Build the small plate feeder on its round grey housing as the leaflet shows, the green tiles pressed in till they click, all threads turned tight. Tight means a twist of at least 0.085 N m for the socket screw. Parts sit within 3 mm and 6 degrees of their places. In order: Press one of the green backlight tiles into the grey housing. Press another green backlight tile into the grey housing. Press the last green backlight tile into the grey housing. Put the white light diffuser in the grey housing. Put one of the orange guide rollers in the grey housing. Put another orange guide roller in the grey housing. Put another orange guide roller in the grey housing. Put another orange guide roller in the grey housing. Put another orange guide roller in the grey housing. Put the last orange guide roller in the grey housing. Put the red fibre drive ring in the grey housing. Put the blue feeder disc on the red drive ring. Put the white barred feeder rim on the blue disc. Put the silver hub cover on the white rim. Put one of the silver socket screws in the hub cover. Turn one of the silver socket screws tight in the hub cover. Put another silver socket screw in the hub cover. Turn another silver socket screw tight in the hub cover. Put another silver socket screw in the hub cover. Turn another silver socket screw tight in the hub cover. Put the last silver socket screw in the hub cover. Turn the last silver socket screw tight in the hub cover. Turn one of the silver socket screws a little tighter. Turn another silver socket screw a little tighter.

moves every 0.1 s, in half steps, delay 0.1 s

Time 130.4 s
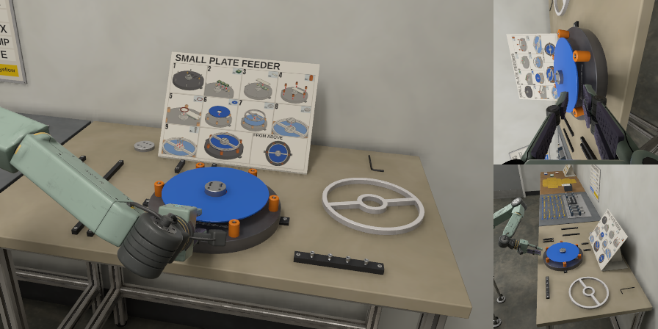C527 R481626436513554583491584447028e390575419

R502478500436500511500
R500478500436500511505
R500480500436500510500
R500480498440500510504
R500480498442500511500
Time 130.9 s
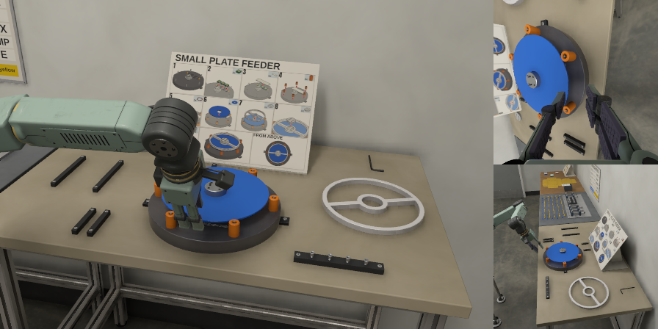C527 R481620436506592537485538409037e389580421

R500482498446500510500
R500486498459500507500e528504503
R500492500476500505500
R500496500489500504500
R500500500
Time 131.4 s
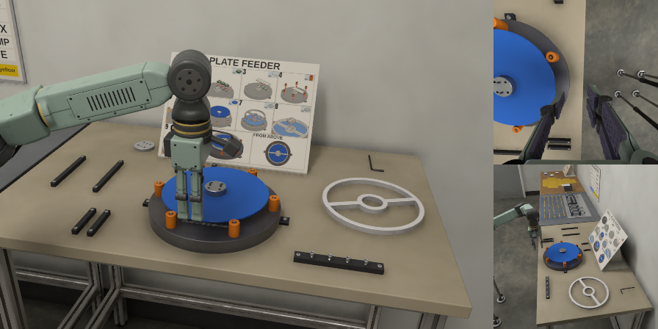C527 R481616436500600500483500401039e396582422

hold
hold
hold
B501500500
B506497500
B514493500
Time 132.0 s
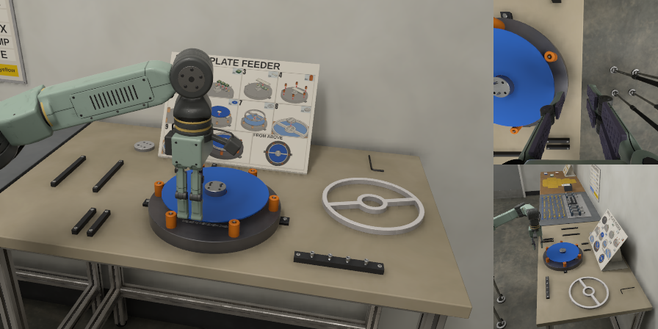C527 R481616436500600500483500401039e396582423

B524488500
B533484500
B541480500
B548476500
B553474500
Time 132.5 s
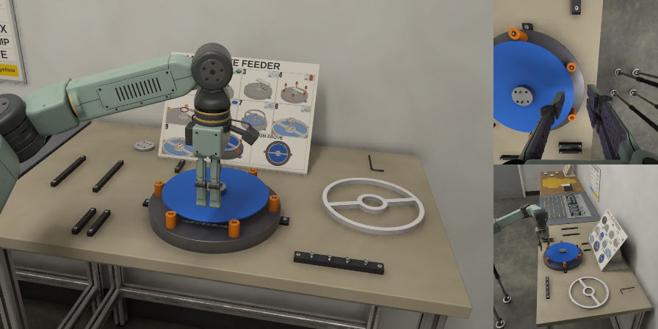C527 R490616449500600500483500401039e405582435

B557472501
B559471501
B560470500
B557471500
B555473500
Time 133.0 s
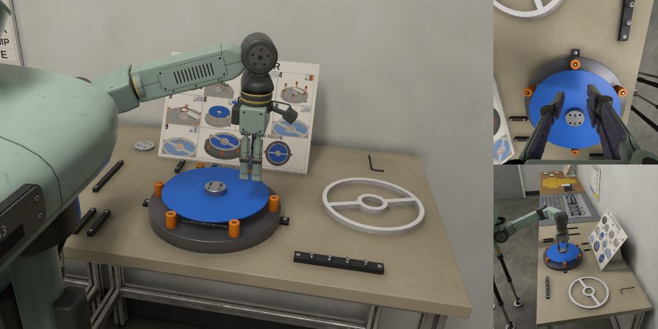C527 R513617480500600500483500401039e430582468

B551475500
B545478500
B537482500
B528486500
B519491500
